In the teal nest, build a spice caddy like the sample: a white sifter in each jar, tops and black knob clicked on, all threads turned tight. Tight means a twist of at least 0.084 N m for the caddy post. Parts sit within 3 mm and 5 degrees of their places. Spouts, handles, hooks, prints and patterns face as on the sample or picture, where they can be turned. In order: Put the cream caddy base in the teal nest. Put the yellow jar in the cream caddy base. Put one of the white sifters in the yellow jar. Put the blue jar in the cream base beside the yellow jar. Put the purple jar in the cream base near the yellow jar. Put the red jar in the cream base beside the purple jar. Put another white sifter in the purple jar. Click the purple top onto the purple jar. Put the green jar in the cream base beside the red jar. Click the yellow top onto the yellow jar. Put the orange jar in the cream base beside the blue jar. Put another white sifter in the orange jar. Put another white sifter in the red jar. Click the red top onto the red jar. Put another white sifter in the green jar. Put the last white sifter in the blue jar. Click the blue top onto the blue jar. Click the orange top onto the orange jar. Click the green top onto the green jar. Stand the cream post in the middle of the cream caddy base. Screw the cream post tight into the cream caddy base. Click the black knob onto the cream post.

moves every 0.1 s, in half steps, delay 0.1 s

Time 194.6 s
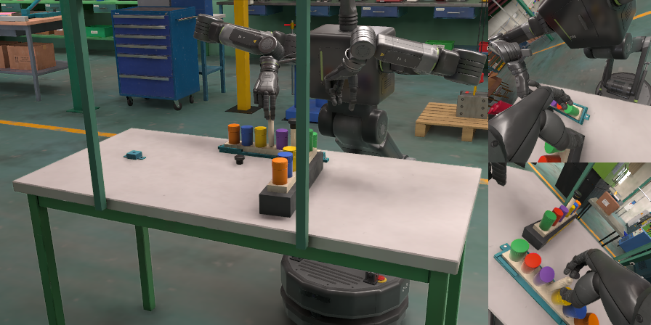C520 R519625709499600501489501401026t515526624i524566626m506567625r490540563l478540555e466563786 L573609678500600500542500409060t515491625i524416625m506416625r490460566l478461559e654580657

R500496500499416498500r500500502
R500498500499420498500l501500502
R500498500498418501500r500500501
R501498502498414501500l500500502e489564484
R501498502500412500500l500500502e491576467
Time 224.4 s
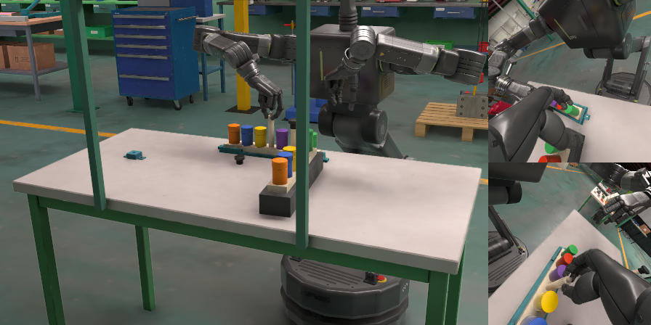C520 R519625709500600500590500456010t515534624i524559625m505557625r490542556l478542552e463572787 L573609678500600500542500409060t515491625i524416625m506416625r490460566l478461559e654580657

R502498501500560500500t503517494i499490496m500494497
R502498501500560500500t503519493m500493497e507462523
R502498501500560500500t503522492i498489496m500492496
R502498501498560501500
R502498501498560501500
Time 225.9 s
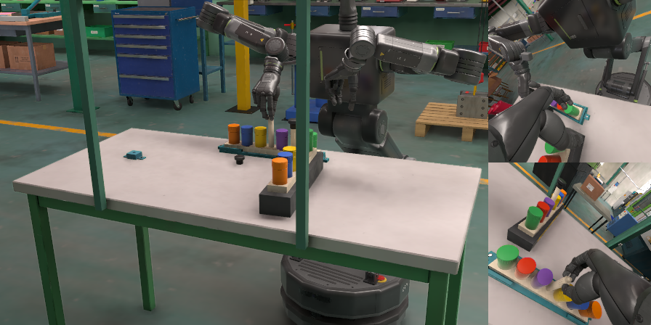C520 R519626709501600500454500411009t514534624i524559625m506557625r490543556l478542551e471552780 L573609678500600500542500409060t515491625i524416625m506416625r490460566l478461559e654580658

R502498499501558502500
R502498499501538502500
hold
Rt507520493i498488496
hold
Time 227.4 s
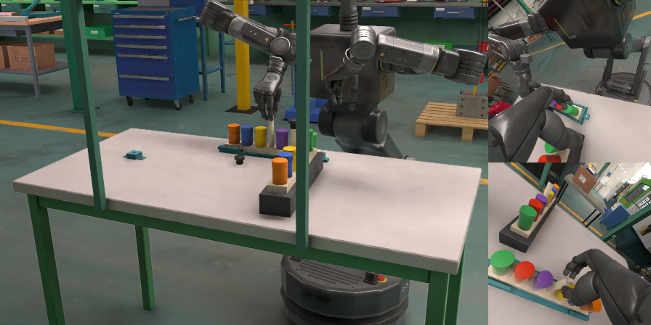C520 R519626709499600501457501410022t513528624i524564625m506565625r490542558l478541552e473551777 L573609678500600500542500409060t515491625i524416625m506416625r490460566l478461559e654580658

R499498502498408501500r500499504l500499503
R501498502500416500500
R501498502501422498500r500500502l500500502
R500498500499426498500r500500502
R500498500498428501500r500500502e485546504
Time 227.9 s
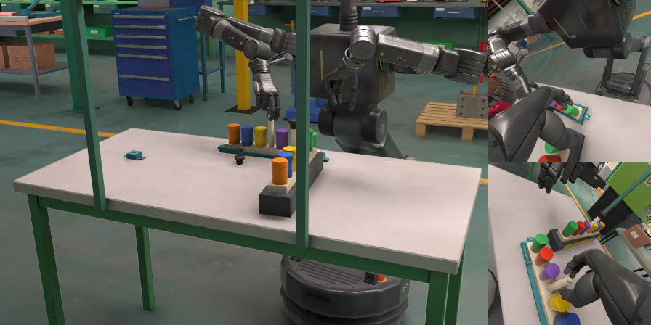C520 R519626709500600501525501403025t515527624i524567626m507567625r490541562l478540556e467557793 L573609678500600500542500409060t515491625i524416625m506416625r490460566l478461559e654580658

R501498502498424501500r500500502l501500502e480576489
R499498502500418500500r500500502e479594479
R499498502500410500500e488596458
R501498502500396500500l500499501
R503498503500400500500
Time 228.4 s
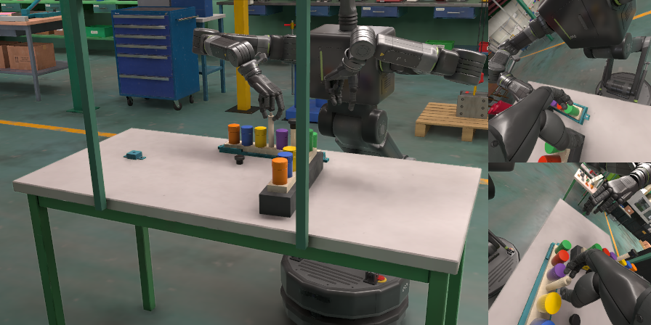C520 R519626709500600500586501449025t515526624i524567626m507567625r490541566l479540559e463575789 L573609678500600500542500409060t515491625i524416625m506416625r490460566l478461559e654580657

R504498501499436498500
R502498501
hold
hold
hold
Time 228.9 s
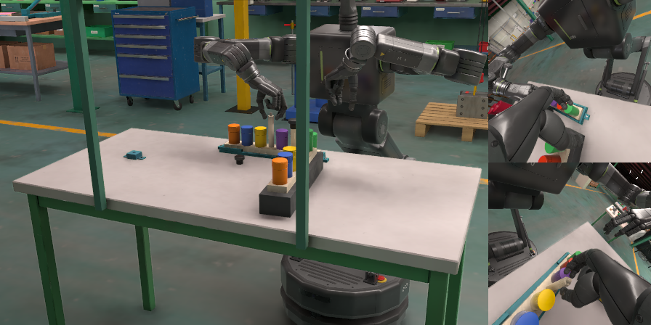C520 R519625709500600500599500484025t515526624i524567626m507567625r490541566l478539560e464581780 L573609678500600500542500409060t515491625i524416625m506416625r490460566l478461559e654580658

hold
hold
R500500500499500502500
hold
hold
hold
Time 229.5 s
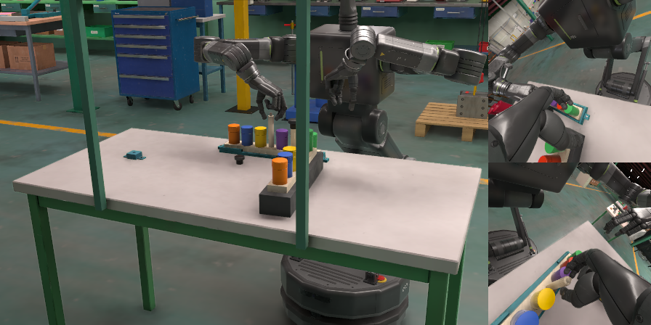C520 R519626709499600500599501484025t515526624i524567626m507567625r490541566l478539560e464581779 L573609678500600500542500409060t515491625i524416625m506416625r490460566l478461559e654580658

R501498502500504500500t500503500i500495500m500496500
R501498502500508500500t500504500i500494500m500495500
R501498502500512500500t500504500i500494500m500495500
R501498504500514500500t500504500i500494500m500495500
R501498502499524498500t500503500i500494500m500495500
R501498502500536500500t500499500i499499499m500495500
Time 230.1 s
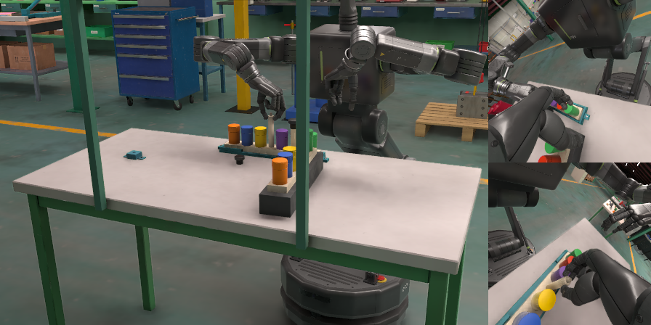C520 R519626709499600500597501477015t515530624i524560626m507561625r490541566l478539560e464581781 L573609678500600500542500409060t515491625i524416625m506416625r490460566l478461559e654580657

R501498502500548500500m500495500
R499498502498558501500t501505499i499495499m500498499e495482541
R499498502498564501500t502514497i499490498m499495497r500500498l501501498
R501498504500564500500t502519495i498488497m499493496r500500497l501501497
R501498504500564500500t503517495i498490496r500500497
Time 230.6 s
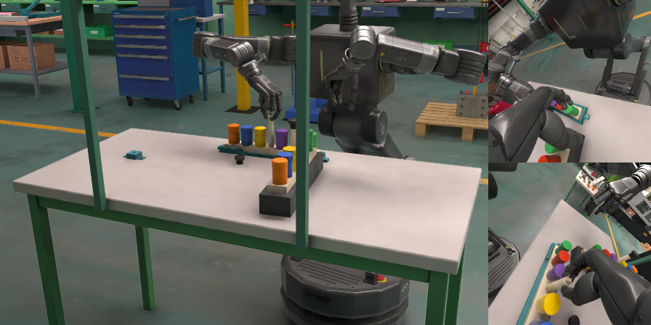C520 R519626708499600500582500443012t514530624i524558626m507557626r490541566l478539560e462577790 L573609678500600500542500409060t515491625i524416625m506416625r490460566l478461559e654580658

R501498502500564500500t505516495r500500497l501500497e503470518
R502498501499564498500t507517495i498490497r500500497
R502498501499566498500t508515495i497491497l500500498
R501498502500566500500t509517495r500500497l500500498
R500498500500566500500t510517495i497491496l500501498
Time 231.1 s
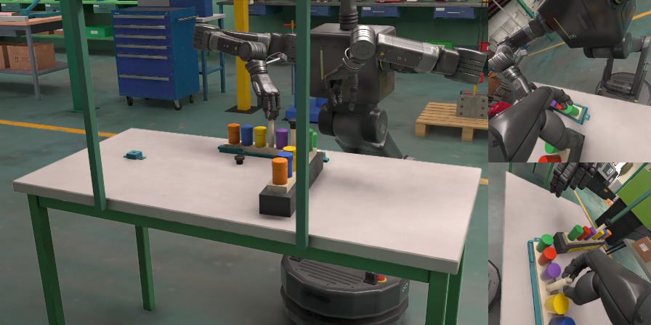C520 R519626709500600500534500406009t510532624i525556626m506556625r490540561l479540555e463572794 L573609678500600500542500409060t515491625i524416625m506416625r490460566l478461559e654579658

R500498500498566501500t512517495i498490496m499492496r500501497l500501498
R501498502500498500500t514520493m499490495l500501498
Rt516519493i497491496r500501498l500501498
Rt516519494r500501499
Ri496488495r500501499l500501499
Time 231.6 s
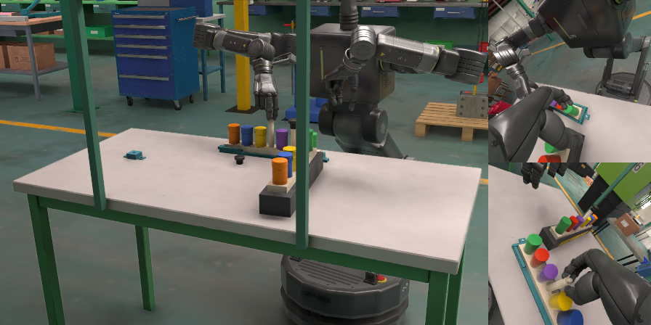C520 R519626709500600500513500401007t509534623i525555625m505557625r490541557l478541552e463571792 L573609678500600500542500409060t515491625i524416625m506416625r490460566l478461559e654579658

hold
Rt516521493i497487495r500501499
R501498502500510500500t516521492
R501498502500524500500t517522492i496486494
R502498501498524501500
Rt517521492
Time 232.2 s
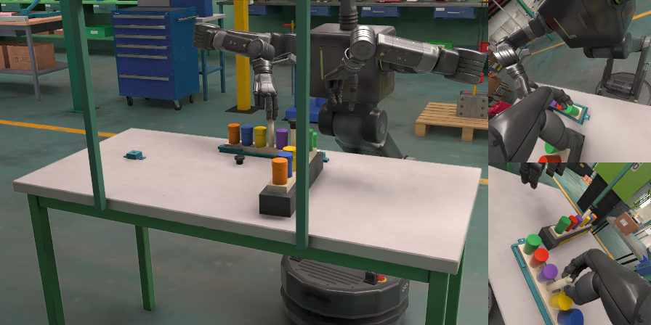C520 R519626709500600500507500400007t509534623i525555625m505556625r490543556l478542551e463571791 L573609678500600500542500409060t515491625i524416625m506416625r490460566l478461559e654579658

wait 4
Ri496485493
hold
hold
R502494501t512514496i497490496m500494497
R502492501t503503499i499498499m500499499
Rt500499500i500501500m500501500
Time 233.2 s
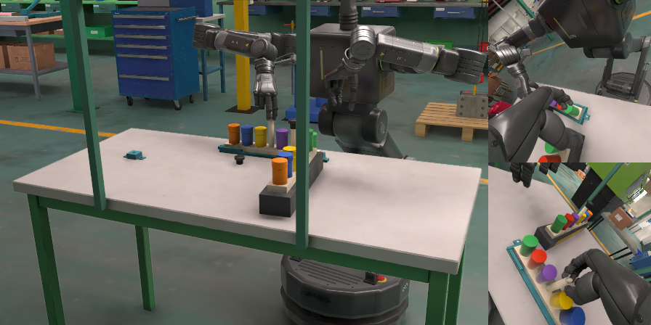C520 R519626709500600500502500400007t508534623i525555625m505557625r490543556l478542551e463570790 L573609678500600500542500409060t515491625i524416625m506416625r490460566l478461559e654579658

R501494502t501498500i500502500m500501500
R501494502t501498500i499502500m500501500
R501492502t501498500i499502500m500502500
R501488502t503494501i500509500m500507500r500499502l500499501
R501484502t505489501i500514500m500513500r500497503l501497503
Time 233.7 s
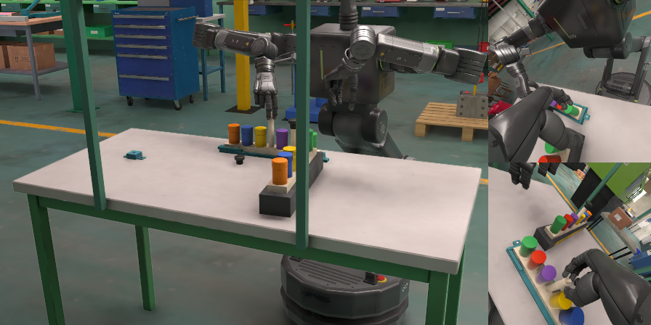C520 R519625709500600500501500400014t508530623i524559625m505560625r490543556l478542551e463570790 L573609678500600500542500409060t515491625i524416625m506416625r490460566l478461559e654579658

R498478501t505485501i499517500m501516500r500498506l500499504
R493474496t504490500i499512500m501513500r500499504l500499503
R485474490l501499505
R475480484r500500502e504486505
R464498477t501499500i500501500l501500504e501498502
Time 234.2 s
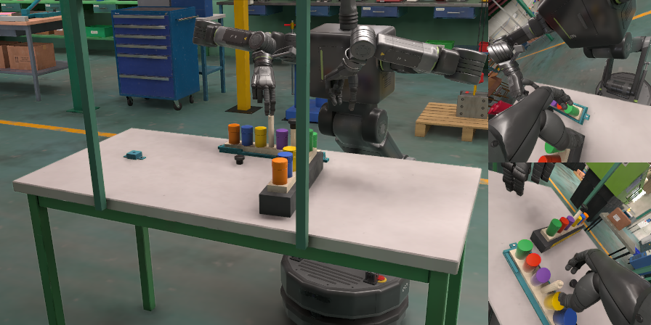C520 R517619707500600500501500400047t514516624i524578625m506578625r490540562l479539557e464568791 L573609678500600500542500409060t515491625i524416625m506416625r490460566l478461559e654579658

R456516469500498500500r500500502l500500502
R448536465r500500502
R445550461r500500502
R445562459r500500502
R447566461
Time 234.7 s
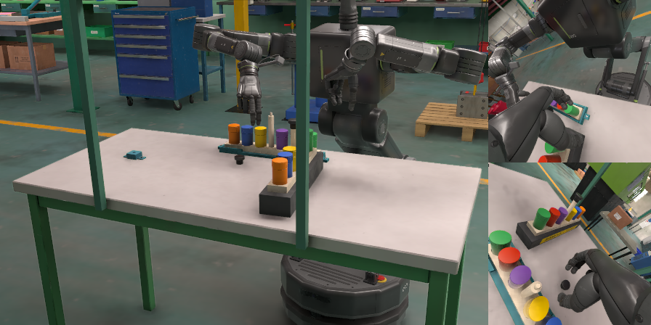C520 R505627698500600500502500400049t515515624i524578625m506579625r490540565l479539560e463571790 L573609678500600500542500409060t515491625i524416625m506416625r490460566l478461559e654579658

R451566468500498500500
R459560474e501524481
R469552480
R479542485499500502500
R487528491
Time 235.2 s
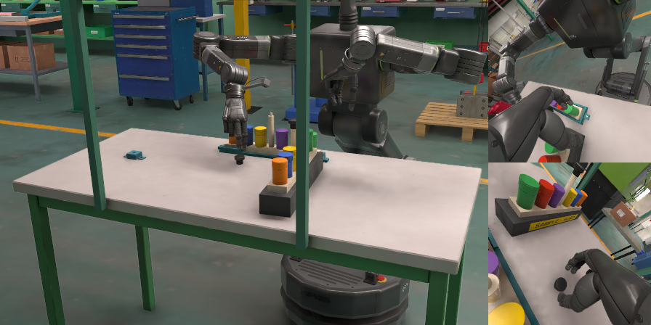C520 R494643690501600501503501400049t515515624i524578625m506579625r490540566l479539560e463579786 L573609678500600500542500409060t515491625i524416625m506416625r490460566l478461559e654579658

R495516497
R498506499
hold
hold
hold
R502510501t500505500i500495500m500495500
